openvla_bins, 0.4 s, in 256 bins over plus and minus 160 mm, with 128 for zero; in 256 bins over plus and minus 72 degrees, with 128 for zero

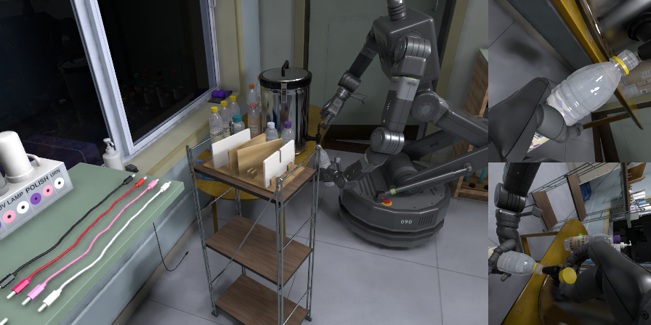R 383 -180 1642, -40 66 64, -42 48 -77, 23, tips 15 28 124, 24 66 125, 6 67 125, -10 43 56, -22 42 51. L 415 8 1763, 26 -44 86, 90 -21 -39, 25, tips 17 -20 125, 23 -73 127, 6 -48 117, -12 -53 118, -28 -90 109. Base. Camera 1278, -6 -86 -51

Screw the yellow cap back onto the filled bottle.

126 127 129 128 128 128 23 128 128 128 128 128 128 128 128 128 128 128 128 128 128 128 128 128 128 128 128 128 28 128 128 128 128 128 128 128 128 128 128 128 128 128 128 128 128 128 128
